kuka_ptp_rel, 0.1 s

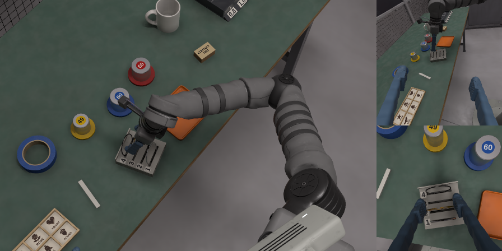R joints 50 55 -53 115 -155 105 8, 540 -277 902, 33 5 -94, 16 -99 0, 55. L joints 21 42 -1 143 -117 94 -63, 379 109 1105, 27 -84 -47, -92 -9 -37, 124. Camera 110 293 2447, 19 -40 -90, -86 -50 4

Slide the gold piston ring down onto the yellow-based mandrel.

R: PTP_REL {A1 1.26, A2 -1.33, A3 -1.01, A4 -2.53, A5 -0.17, A6 -2.40, A7 1.00}
R: GRIP(52.6)
